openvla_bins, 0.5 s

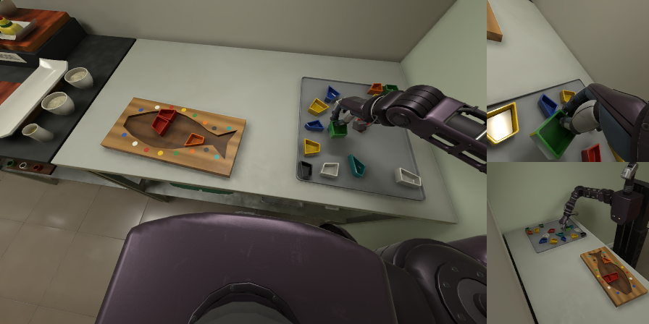R 292 -127 512, -1 36 93, -24 -91 35, 0, tips 12 34 104, 20 45 105, 5 44 105, -9 36 47, -18 35 43. Base. Camera 503, 0 -41 -91

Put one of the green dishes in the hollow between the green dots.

30 121 131 129 104 76 1 128 128 128 128 128 128 128 128 128 128 128 128 128 128 128 128 128 128
